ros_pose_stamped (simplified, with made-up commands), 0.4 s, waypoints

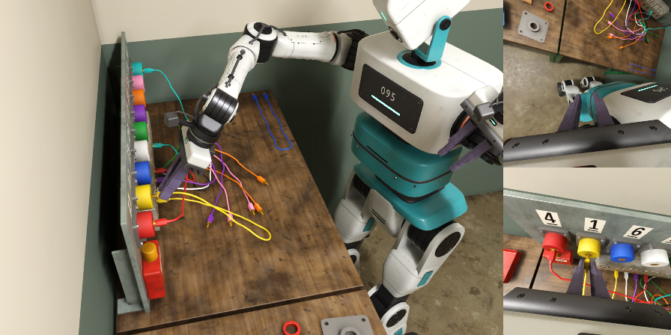R 694 -112 215, 52 -16 -84, -30 -96 0, 14. L 163 221 340, 4 -41 -91, 4 -91 41, 28. Base. Camera 896 660 953, -37 -66 -65, -87 49 0
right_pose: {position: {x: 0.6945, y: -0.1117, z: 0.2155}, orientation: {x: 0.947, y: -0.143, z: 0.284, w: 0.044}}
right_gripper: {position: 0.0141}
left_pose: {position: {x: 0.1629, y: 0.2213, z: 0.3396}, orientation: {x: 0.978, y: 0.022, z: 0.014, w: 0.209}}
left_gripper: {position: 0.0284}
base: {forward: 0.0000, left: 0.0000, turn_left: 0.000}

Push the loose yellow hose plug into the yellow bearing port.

right_pose: {position: {x: 0.7063, y: -0.1160, z: 0.2157}, orientation: {x: 0.946, y: -0.143, z: 0.289, w: 0.043}}
right_gripper: {position: 0.0001}
left_pose: {position: {x: 0.1642, y: 0.2212, z: 0.3395}, orientation: {x: 0.978, y: 0.022, z: 0.013, w: 0.209}}
left_gripper: {position: 0.0287}
base: {forward: 0.0001, left: 0.0000, turn_left: 0.000}
